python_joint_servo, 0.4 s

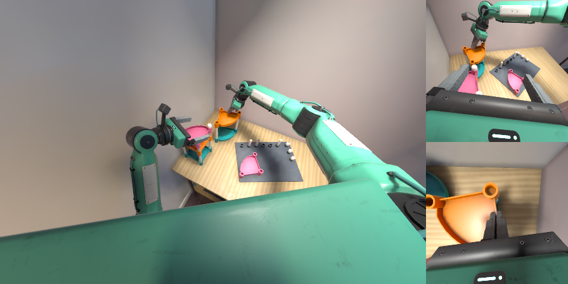R joints 64 26 -74 48 -92 61 -51, 787 -216 996, 17 37 -91, 91 -41 1, 1. L joints 8 -5 -14 131 38 -87 151, 493 -1 1215, 46 -77 -44, -86 -51 0, 110. Torso joints 871. Base. Camera 127 -12 1650, 55 -8 -83, -15 -99 0
right.servo_j([1.118, 0.449, -1.290, 0.844, -1.605, 1.065, -0.895])
right.gripper.move(0.001)
left.servo_j([0.134, -0.083, -0.244, 2.288, 0.660, -1.511, 2.634])
left.gripper.move(0.110)
torso.move(0.871)
base.move(0.000, 0.000, 0.000)

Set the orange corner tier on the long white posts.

right.servo_j([1.103, 0.434, -1.289, 0.812, -1.603, 1.048, -0.918])
right.gripper.move(0.000)
